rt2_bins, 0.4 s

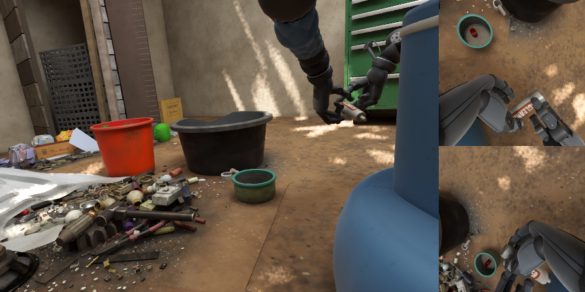R 548 6 297, 10 91 -41, 24 -42 -88, 23, tips 17 29 123, 26 69 124, 6 70 124, -14 43 56. L 497 34 292, 14 -90 -41, -24 -43 87, 44, tips 17 -17 124, 26 -77 125, 6 -77 125, -13 -40 67. Camera -244 457 398, 97 -5 -24, -7 -99 -10

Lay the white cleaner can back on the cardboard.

0 128 128 128 128 128 128 232 128 128 128 128 128 128 128 128 128 128 128 128 130 114 121 128 126 126 138 128 128 128 128 128 128 128 128 128 128 128 128
